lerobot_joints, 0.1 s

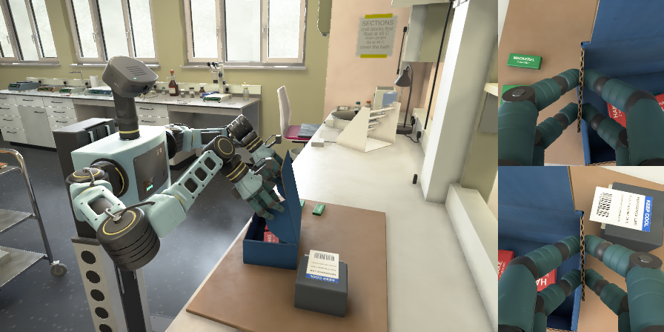R joints 87 43 -70 119 -123 90 -28, 533 -113 194, 67 7 -74, 14 -99 4, 0, tips 19 -5 130, 19 8 130, -19 8 131, -19 -5 130. L joints 80 40 -63 120 -127 95 -29, 531 111 193, 67 -5 -74, -12 -99 -4, 0, tips 19 6 130, 19 -6 131, -19 -7 131, -19 5 130. Torso joints 683. Base. Camera 623 -844 608, -20 91 -36, 98 21 -1
{"right_j1.pos": 86.9, "right_j2.pos": 43.2, "right_j3.pos": -70.4, "right_j4.pos": 119.3, "right_j5.pos": -122.8, "right_j6.pos": 89.7, "right_j7.pos": -28.1, "right_grip.pos": 0, "right_thumb_x.pos": 18.6, "right_thumb_y.pos": -5.0, "right_thumb_z.pos": 130.4, "right_index_x.pos": 18.6, "right_index_y.pos": 7.7, "right_index_z.pos": 130.4, "right_middle_x.pos": -18.6, "right_middle_y.pos": 7.9, "right_middle_z.pos": 130.6, "right_ring_x.pos": -18.6, "right_ring_y.pos": -4.8, "right_ring_z.pos": 130.1, "left_j1.pos": 80.2, "left_j2.pos": 40.4, "left_j3.pos": -63.3, "left_j4.pos": 119.6, "left_j5.pos": -126.9, "left_j6.pos": 95.1, "left_j7.pos": -29.3, "left_grip.pos": 0, "left_thumb_x.pos": 18.7, "left_thumb_y.pos": 6.4, "left_thumb_z.pos": 130.5, "left_index_x.pos": 18.6, "left_index_y.pos": -6.3, "left_index_z.pos": 130.5, "left_middle_x.pos": -18.6, "left_middle_y.pos": -7.3, "left_middle_z.pos": 130.6, "left_ring_x.pos": -18.6, "left_ring_y.pos": 5.4, "left_ring_z.pos": 130.2, "t1.pos": 683.4, "forward.pos": 0.0, "left.pos": 0.0, "turn_left.pos": 0.0}

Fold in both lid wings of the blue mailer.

{"right_j1.pos": 85.0, "right_j2.pos": 41.5, "right_j3.pos": -74.2, "right_j4.pos": 126.2, "right_j5.pos": -135.3, "right_j6.pos": 94.3, "right_j7.pos": -11.6, "right_grip.pos": 0, "right_thumb_x.pos": 18.6, "right_thumb_y.pos": 14.1, "right_thumb_z.pos": 118.3, "right_index_x.pos": 18.6, "right_index_y.pos": -21.4, "right_index_z.pos": 111.2, "right_middle_x.pos": -18.6, "right_middle_y.pos": -21.7, "right_middle_z.pos": 111.3, "right_ring_x.pos": -18.6, "right_ring_y.pos": 22.5, "right_ring_z.pos": 111.4, "left_j1.pos": 78.3, "left_j2.pos": 38.7, "left_j3.pos": -67.7, "left_j4.pos": 126.2, "left_j5.pos": -139.3, "left_j6.pos": 99.5, "left_j7.pos": -14.0, "left_grip.pos": 0, "left_thumb_x.pos": 18.8, "left_thumb_y.pos": -13.6, "left_thumb_z.pos": 118.7, "left_index_x.pos": 18.6, "left_index_y.pos": 21.6, "left_index_z.pos": 111.6, "left_middle_x.pos": -18.6, "left_middle_y.pos": 21.8, "left_middle_z.pos": 111.5, "left_ring_x.pos": -18.6, "left_ring_y.pos": -21.6, "left_ring_z.pos": 112.3, "t1.pos": 683.3, "forward.pos": -0.2, "left.pos": 0.0, "turn_left.pos": 0.0}
